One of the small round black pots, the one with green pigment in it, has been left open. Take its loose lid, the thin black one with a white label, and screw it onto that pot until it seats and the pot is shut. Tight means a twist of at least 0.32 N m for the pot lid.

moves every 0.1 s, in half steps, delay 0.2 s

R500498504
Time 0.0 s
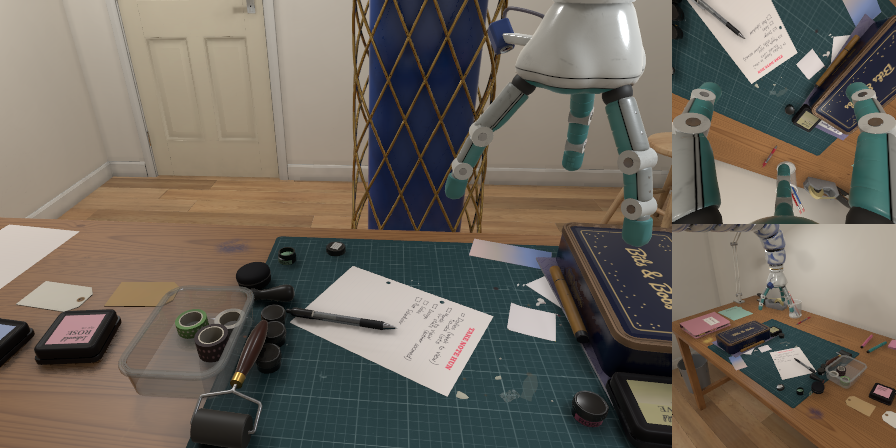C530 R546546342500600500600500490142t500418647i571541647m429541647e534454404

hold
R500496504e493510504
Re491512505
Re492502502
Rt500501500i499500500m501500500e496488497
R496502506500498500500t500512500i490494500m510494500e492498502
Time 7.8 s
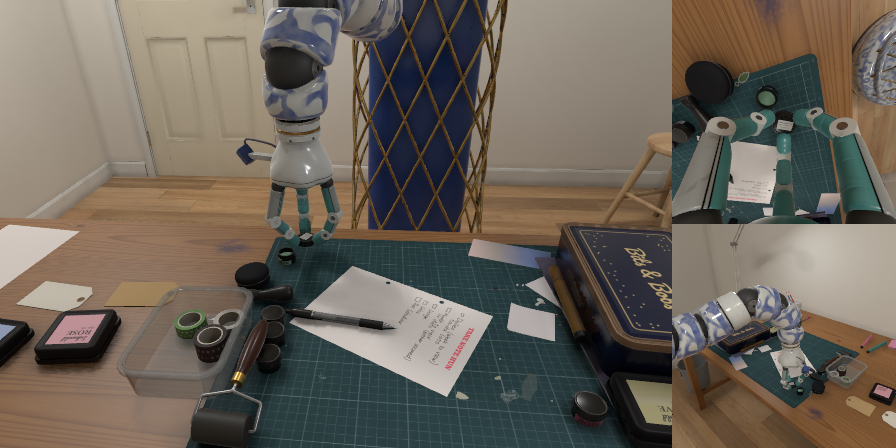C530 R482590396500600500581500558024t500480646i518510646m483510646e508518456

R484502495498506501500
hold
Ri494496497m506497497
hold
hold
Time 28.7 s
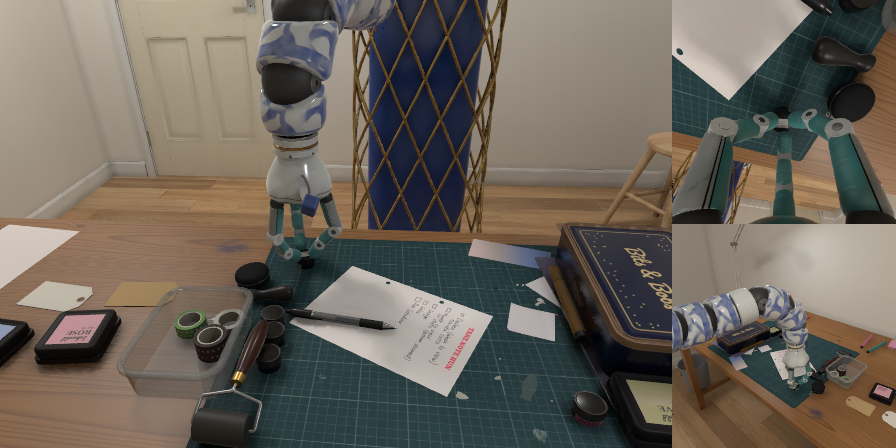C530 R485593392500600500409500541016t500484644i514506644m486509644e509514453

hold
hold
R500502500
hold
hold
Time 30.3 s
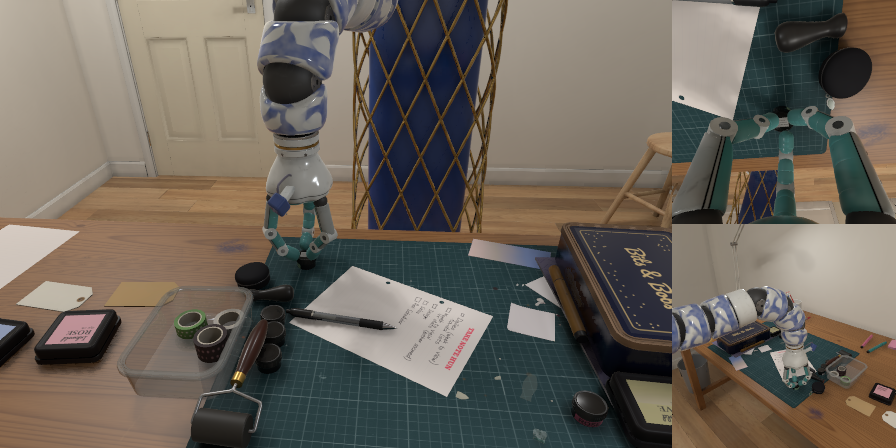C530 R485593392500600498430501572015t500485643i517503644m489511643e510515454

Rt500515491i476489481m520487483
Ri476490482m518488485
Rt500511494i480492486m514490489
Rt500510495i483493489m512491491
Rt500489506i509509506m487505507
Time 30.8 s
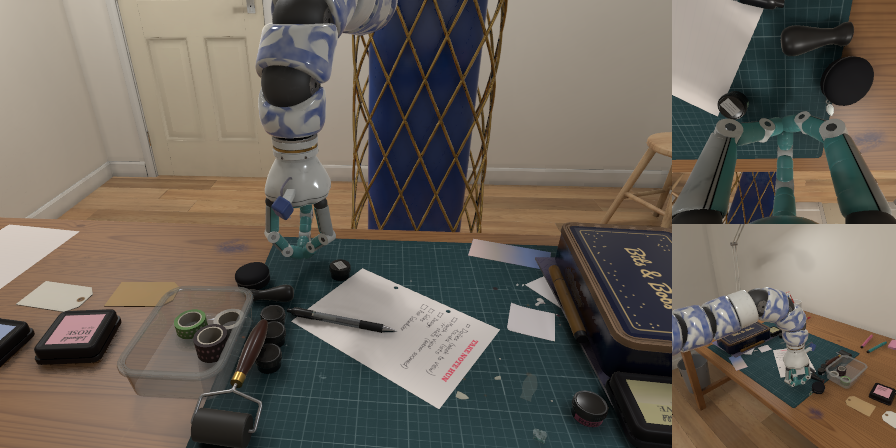C530 R485593391500600499420501560000t500493640i507501641m497504639e509515453

R501496502t500484505i513512506m483508507
R503486501t500481504i517514505m480510506
R504474500t500487502
R519468493i507504501m493504501
R534472483m498501500
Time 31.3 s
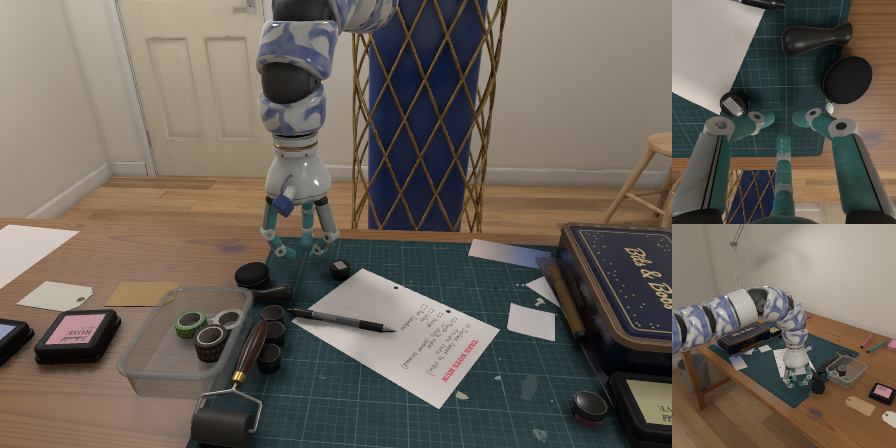C530 R485591391500600498420501559034t500474646i521513647m478512646e510514453

R548482476
R553490471t500501500i500499500m501500500
R548496476
R540500482
R529504490
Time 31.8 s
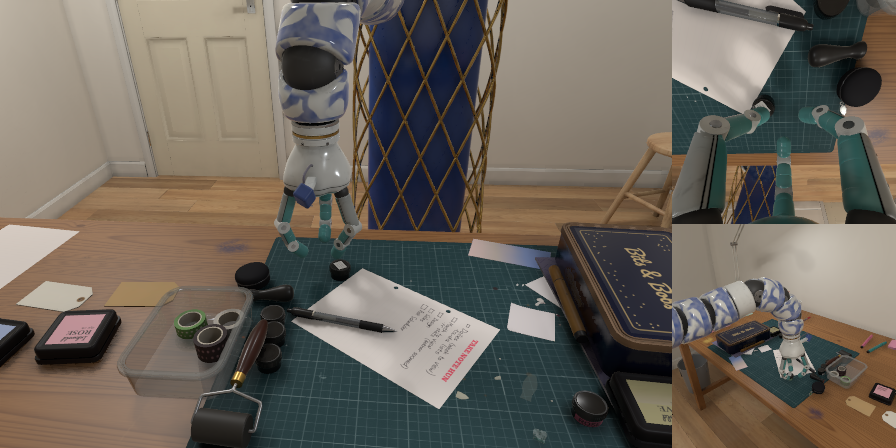C530 R494588386500600499420501560038t500473647i524514647m477513646e514511450

R519504493
R512502496
hold
hold
hold
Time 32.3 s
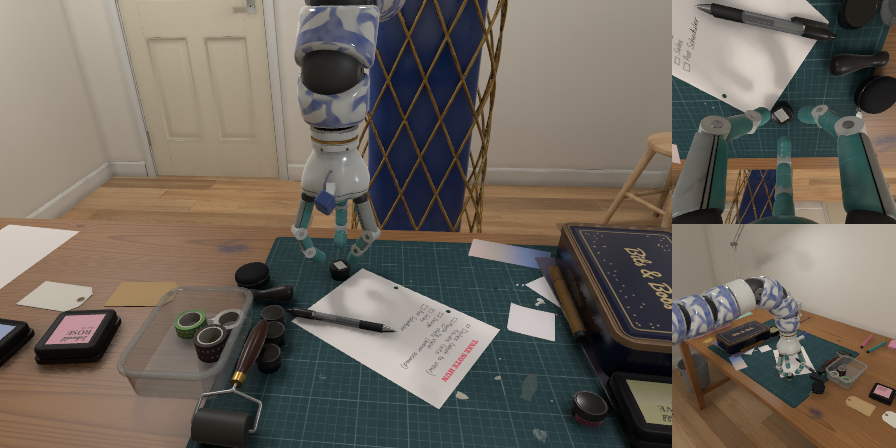C530 R498589384500600499420501560037t500474647i524513647m477513647e514510449

R500512500
R500522500
R500526500
R502520499
R503514501
R501510502
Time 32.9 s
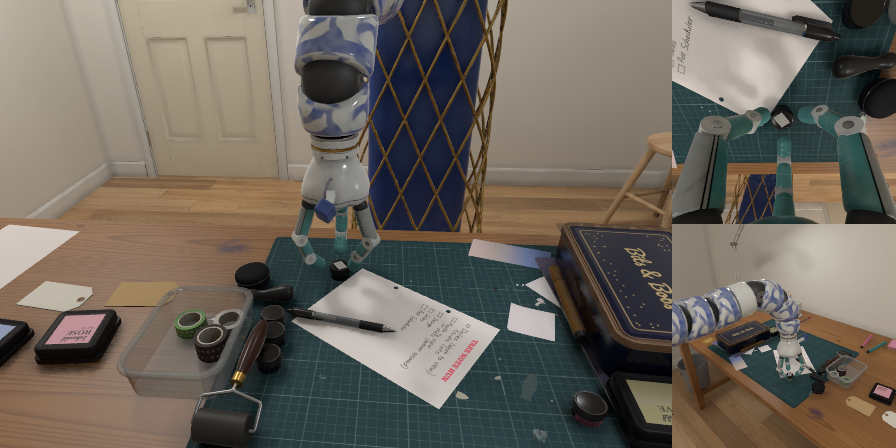C530 R498592384500600499420501560037t500474647i524513647m477513647e513512449

R501506502
hold
hold
Rt500505500i495497500m504497500
hold
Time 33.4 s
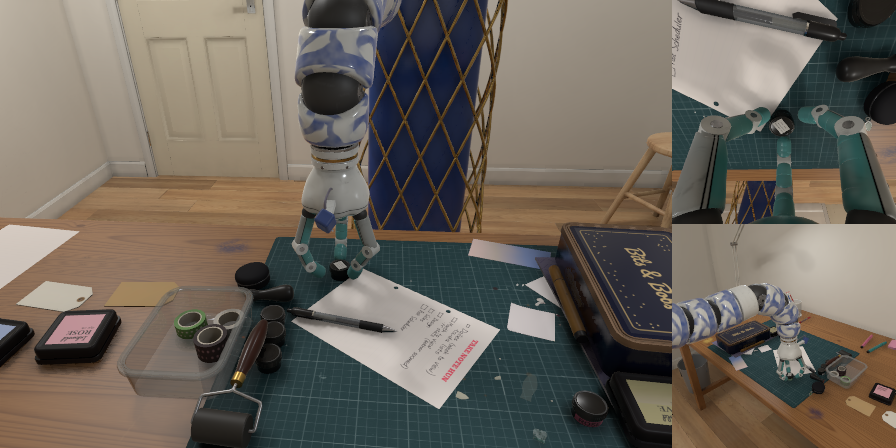C530 R498594384500600499420501560037t500474647i524513647m477513647e512512449

Rt500505500i495497500m504497500
Rt500505500i495497500m505498500
Rt500500499i495497500m500500499
Rt500499500i495497500
Rt500504499i496498498m505497498
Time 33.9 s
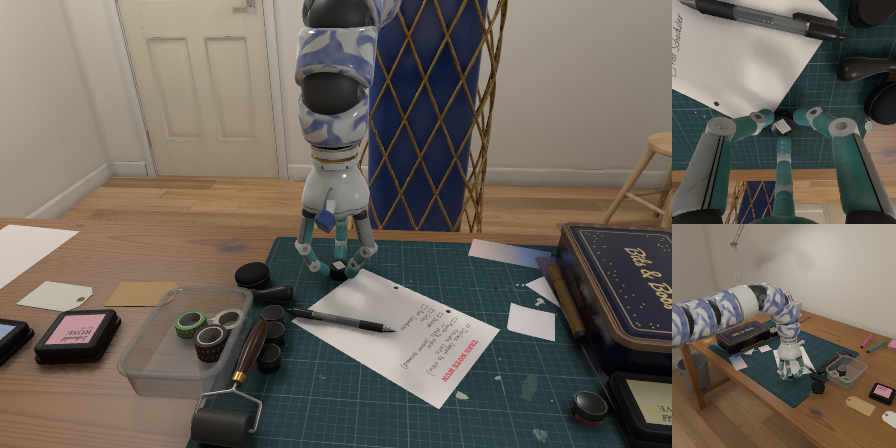C530 R498594384500600499420501560027t500478647i518510647m481512647e512512449

Rt500508498i494497496m508495497
Rt500506498i497499497m507496498
Ri496498498
Rt500505498m506495498
hold
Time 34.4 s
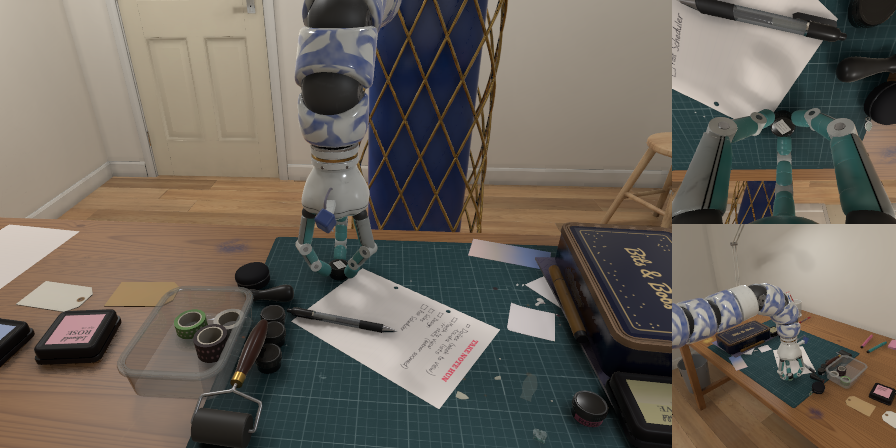C530 R498594384500600499420501560025t500479647i516509646m481512647e512512449

hold
R503492501
R501486502
R496480506
R489480510
R475486517
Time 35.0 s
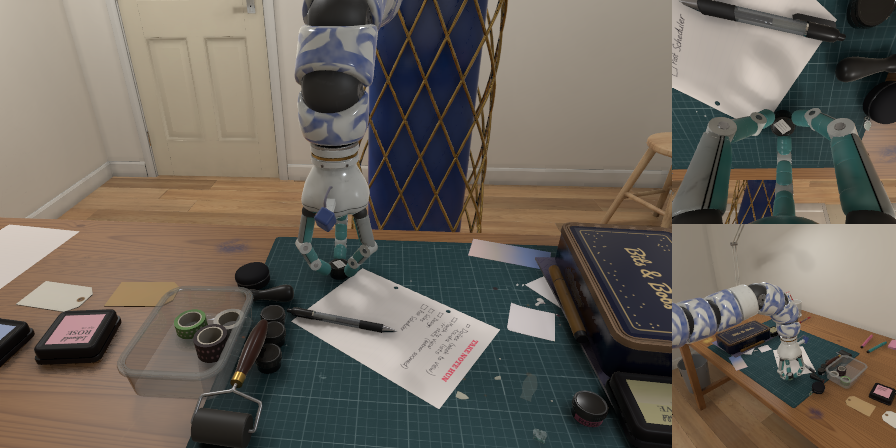C530 R497593384500600498420501560026t500479647i517510647m481512647e513512449

R459492525
R445496532e486502516
R438498538e482506518
R438498538
R441500534
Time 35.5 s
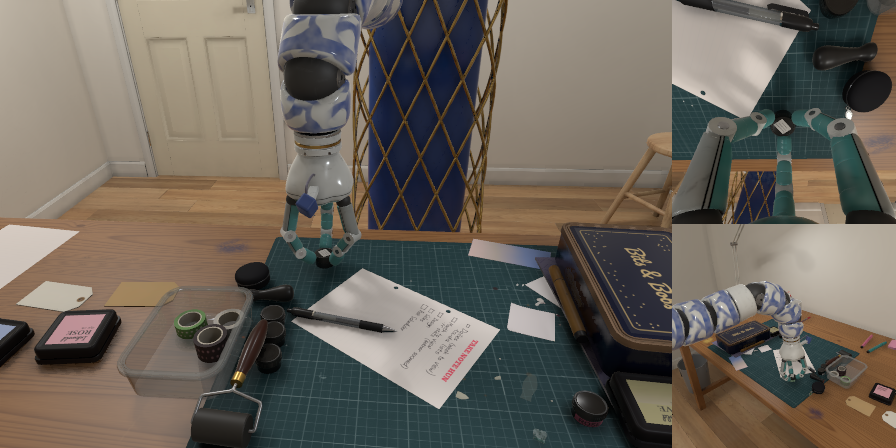C530 R490591388500600498420501560026t500479647i517510647m481512647e511513452

R455504527
R470508520
R486512512
R495512507
R500512504
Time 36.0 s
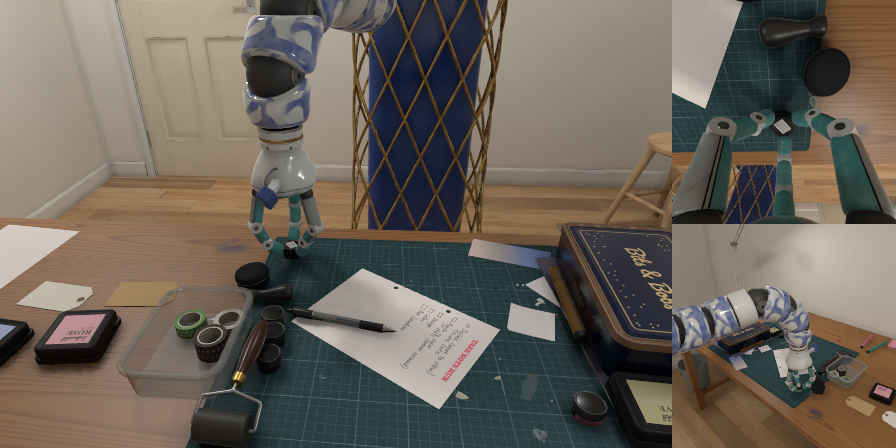C530 R479592394500600498420501560026t500479647i517510647m481512647e507515455

R501510502i496498498m506494497
hold
hold
hold
Rt500504499i497499499m504496498
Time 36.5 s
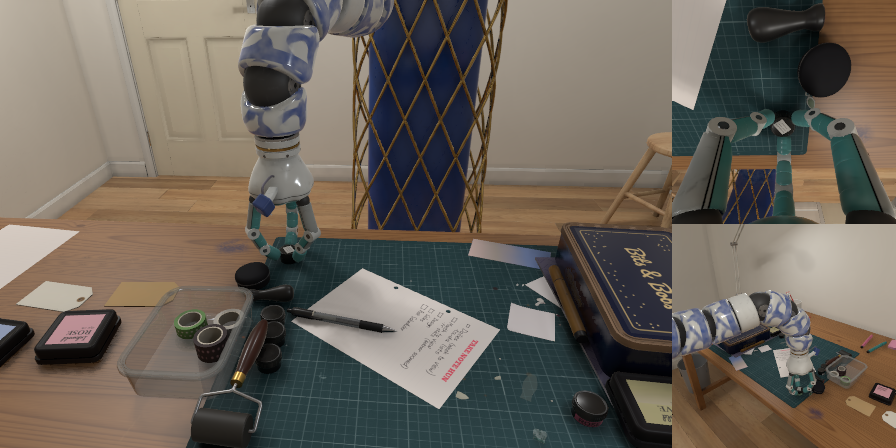C530 R478594395500600499420501560026t500479647i516509646m480511647e507516455

Rt500501500i499500500m502499500
Rt500499500i501501500m499501500
Rt500497500i503502500m497502500
hold
Rt500498500
Ri502501500m500499500
Ri502501500m501499500
hold
R503494501
R503486501t500498499i502501500m499501499
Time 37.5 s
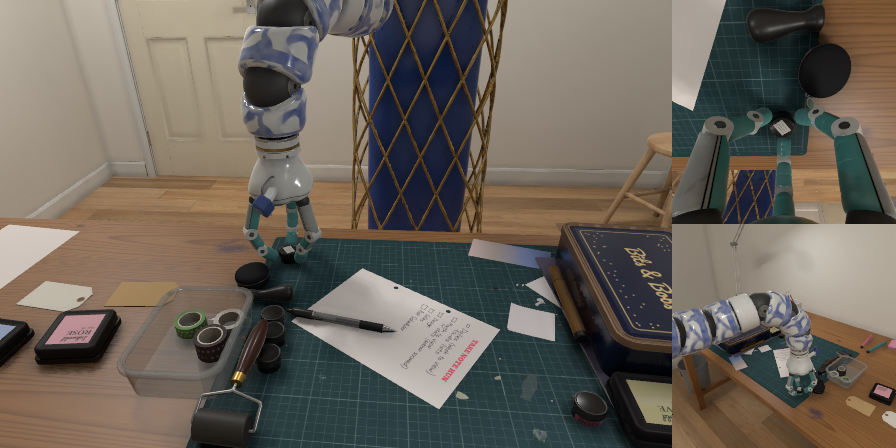C530 R478594395500600499420501560033t500476647i520512646m478512647e507516455

R504474503
R502462504t500495500i505503500m496502500
R502444504m496502500
R504430503t500494500i506503500m495503500e517460489
R503424501m496503500e520448486
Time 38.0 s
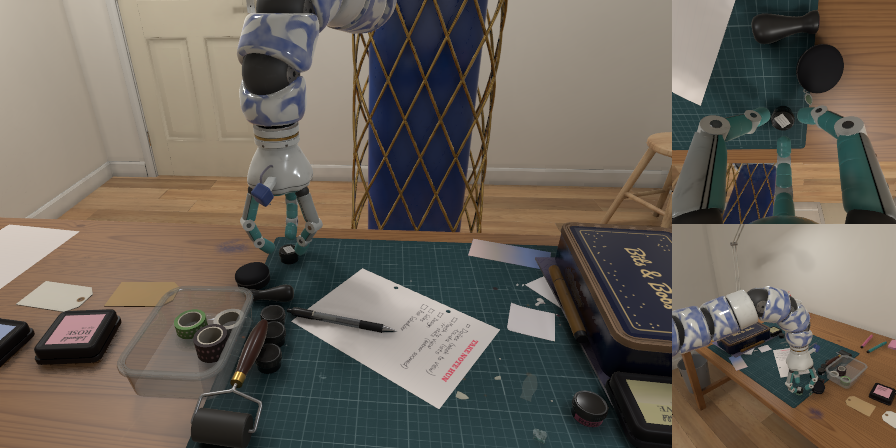C530 R478589395500600498420501560040t500472647i524514646m476514647e509514455

R501430502m497502500e517442485
R502448504e512460489
R501464502e507474492
R501480502
hold
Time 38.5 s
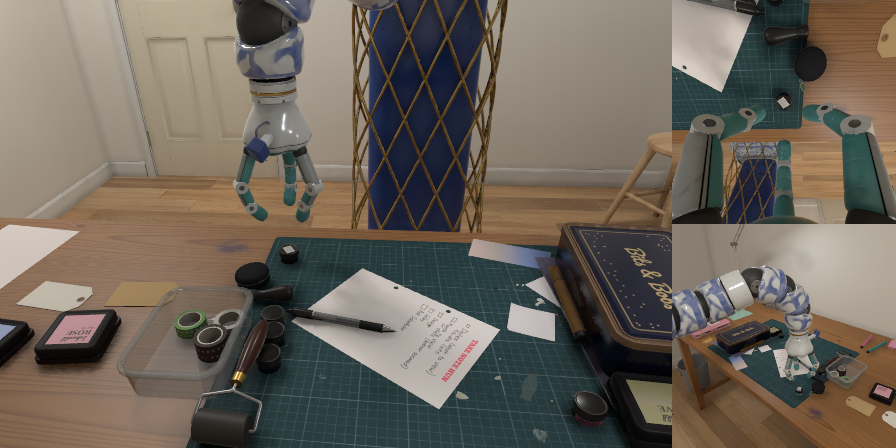C530 R478575395500600498420501560049t500467646i528516647m472516647e513504453

hold
hold
hold
hold
hold
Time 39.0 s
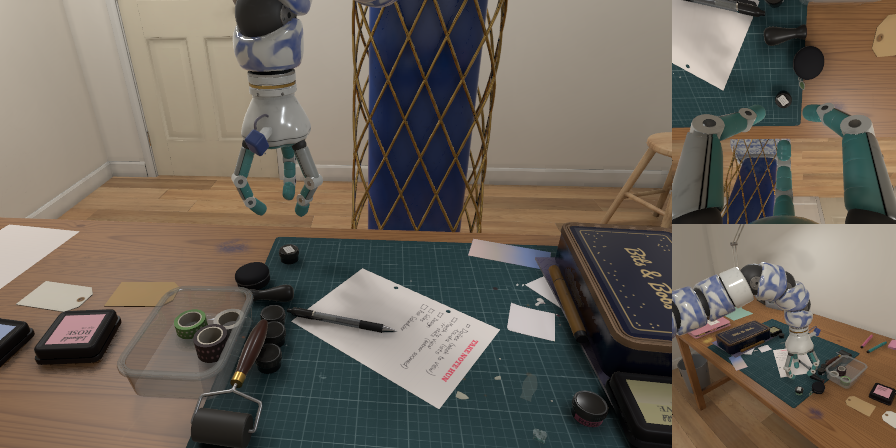C530 R478574395500600499420501560049t500467646i528516647m472516647e513504452

hold
hold
hold
hold
hold
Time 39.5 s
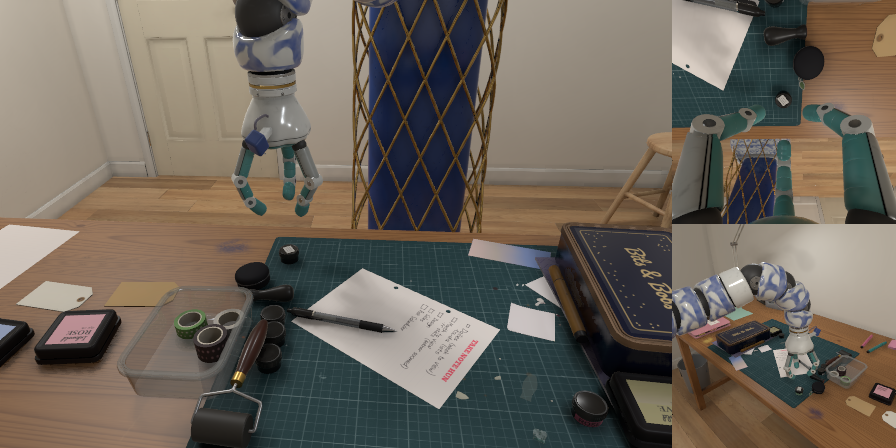C530 R478574395500600499420501560049t500467646i528516647m472516647e513504452

done
